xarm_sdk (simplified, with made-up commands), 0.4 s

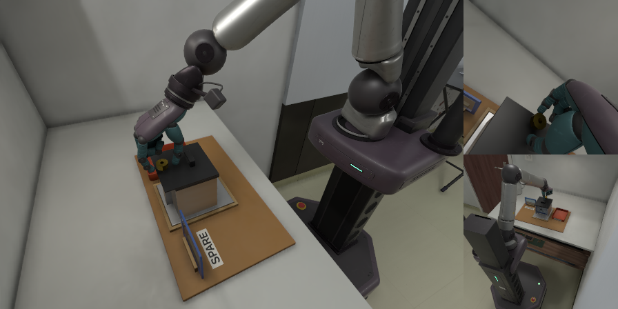R 581 -89 894, -1 0 -100, 100 -3 -1, 22, tips 15 21 124, 15 72 125, 7 44 74, -10 40 66, -21 39 59. Camera 658 313 1240, -40 -66 -63, -87 50 3
arm.set_servo_cartesian([580.8, -88.8, 894.0, -179.5, -0.2, 88.0])
arm.set_gripper_position(193)
arm.move_thumb(15.0, 21.1, 124.3)
arm.move_index(15.4, 72.2, 125.4)
arm.move_middle(6.5, 43.6, 74.0)
arm.move_ring(-9.7, 40.1, 66.0)
arm.move_little(-21.0, 39.5, 59.4)

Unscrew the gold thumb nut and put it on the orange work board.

arm.set_servo_cartesian([581.9, -87.3, 895.4, -179.9, 0.2, 54.2])
arm.set_gripper_position(192)
arm.move_thumb(15.1, 20.6, 124.3)
arm.move_index(15.3, 72.0, 125.4)
arm.move_middle(6.5, 43.7, 74.1)
arm.move_ring(-9.8, 40.1, 65.6)
arm.move_little(-20.8, 39.5, 59.4)
